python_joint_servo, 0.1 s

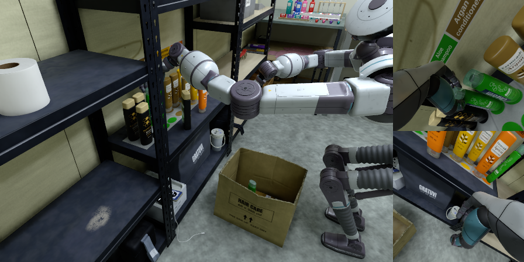R joints 98 58 -69 119 46 -76 61, 716 -224 578, -15 0 -99, 99 -1 -15, 51, tips 21 22 153, 30 93 155, 6 94 155. L joints 124 23 -69 57 30 -71 27, 1119 253 786, 14 43 -89, -99 0 -15, 29, tips 22 -33 153, 30 -83 154, 6 -83 154. Torso joints 165. Base. Camera 350 1212 1339, 38 -74 -55, -89 -46 0
right.servo_j([1.712, 1.015, -1.201, 2.083, 0.807, -1.334, 1.066])
right.gripper.move(0.051)
right.move_thumb(0.021, 0.022, 0.153)
right.move_index(0.030, 0.093, 0.155)
right.move_middle(0.006, 0.094, 0.155)
left.servo_j([2.157, 0.405, -1.205, 0.988, 0.527, -1.246, 0.476])
left.gripper.move(0.029)
left.move_thumb(0.022, -0.033, 0.153)
left.move_index(0.030, -0.083, 0.154)
left.move_middle(0.006, -0.083, 0.154)
torso.move(0.165)
base.move(0.000, 0.000, 0.000)

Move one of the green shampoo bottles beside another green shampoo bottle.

left.servo_j([2.156, 0.406, -1.206, 0.988, 0.527, -1.246, 0.476])
left.gripper.move(0.033)
left.move_thumb(0.022, -0.031, 0.153)
left.move_index(0.030, -0.085, 0.154)
left.move_middle(0.006, -0.085, 0.154)
